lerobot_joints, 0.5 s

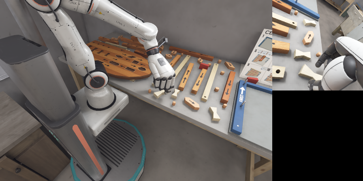R joints 32 -20 142 -63 70 85, 268 -282 909, 0 0 -100, -39 -92 0, 25, tips 21 34 177, 21 99 178, 9 62 105, -14 57 94, -30 56 85. Torso joints 421. Base. Camera -265 -478 1409, 59 42 -69, 57 -82 -1
{"j1.pos": 32.2, "j2.pos": -20.2, "j3.pos": 142.4, "j4.pos": -62.8, "j5.pos": 69.6, "j6.pos": 85.1, "grip.pos": 18, "thumb_x.pos": 21.0, "thumb_y.pos": 34.3, "thumb_z.pos": 177.0, "index_x.pos": 21.4, "index_y.pos": 99.0, "index_z.pos": 178.0, "middle_x.pos": 8.9, "middle_y.pos": 61.9, "middle_z.pos": 105.5, "ring_x.pos": -13.9, "ring_y.pos": 57.0, "ring_z.pos": 93.9, "little_x.pos": -30.3, "little_y.pos": 55.5, "little_z.pos": 84.9, "t1.pos": 420.6, "forward.pos": 0.0, "left.pos": 0.0, "turn_left.pos": 0.0}

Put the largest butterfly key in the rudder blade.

{"j1.pos": 32.2, "j2.pos": -18.9, "j3.pos": 143.5, "j4.pos": -63.1, "j5.pos": 67.5, "j6.pos": 87.7, "grip.pos": 18, "thumb_x.pos": 20.9, "thumb_y.pos": 34.0, "thumb_z.pos": 177.0, "index_x.pos": 21.0, "index_y.pos": 99.4, "index_z.pos": 178.0, "middle_x.pos": 8.7, "middle_y.pos": 61.5, "middle_z.pos": 105.6, "ring_x.pos": -14.0, "ring_y.pos": 57.1, "ring_z.pos": 94.0, "little_x.pos": -30.3, "little_y.pos": 55.9, "little_z.pos": 84.3, "t1.pos": 420.7, "forward.pos": 0.0, "left.pos": 0.0, "turn_left.pos": 0.0}
